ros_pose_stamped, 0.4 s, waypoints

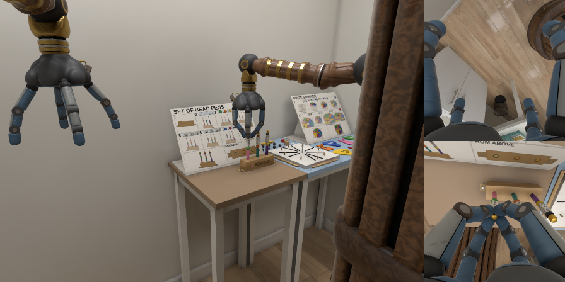R 592 -51 962, -1 0 -100, -57 -82 1, 9, tips 0 -14 179, 14 -2 179, 1 14 178, -14 2 179. L 419 572 1090, 0 0 -100, 26 -97 0, 195, tips 0 110 179, 110 0 179, 0 -110 179, -110 0 179. Base. Camera -261 470 1225, 89 -37 -28, -39 -92 -2
right_pose: {position: {x: 0.5922, y: -0.0512, z: 0.9615}, orientation: {x: 0.954, y: -0.299, z: -0.004, w: 0.003}}
right_gripper: {position: 0.0089}
right_thumb: {thumb_x: 0.0000, thumb_y: -0.0142, thumb_z: 0.1790}
right_index: {index_x: 0.0144, index_y: -0.0017, index_z: 0.1787}
right_middle: {middle_x: 0.0015, middle_y: 0.0143, middle_z: 0.1785}
right_ring: {ring_x: -0.0142, ring_y: 0.0019, ring_z: 0.1789}
left_pose: {position: {x: 0.4194, y: 0.5721, z: 1.0902}, orientation: {x: -0.991, y: -0.132, z: 0.001, w: 0.000}}
left_gripper: {position: 0.1954}
left_thumb: {thumb_x: 0.0000, thumb_y: 0.1097, thumb_z: 0.1788}
left_index: {index_x: 0.1098, index_y: 0.0000, index_z: 0.1788}
left_middle: {middle_x: 0.0000, middle_y: -0.1098, middle_z: 0.1788}
left_ring: {ring_x: -0.1098, ring_y: 0.0000, ring_z: 0.1788}
base: {forward: 0.0000, left: 0.0000, turn_left: 0.000}

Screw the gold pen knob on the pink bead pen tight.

right_pose: {position: {x: 0.5925, y: -0.0510, z: 0.9614}, orientation: {x: 0.919, y: -0.394, z: 0.000, w: 0.005}}
right_gripper: {position: 0.0000}
right_thumb: {thumb_x: 0.0000, thumb_y: -0.0120, thumb_z: 0.1770}
right_index: {index_x: 0.0112, index_y: 0.0012, index_z: 0.1769}
right_middle: {middle_x: -0.0015, middle_y: 0.0104, middle_z: 0.1766}
right_ring: {ring_x: -0.0112, ring_y: -0.0016, ring_z: 0.1772}
left_pose: {position: {x: 0.4195, y: 0.5719, z: 1.0904}, orientation: {x: -0.991, y: -0.132, z: 0.001, w: 0.001}}
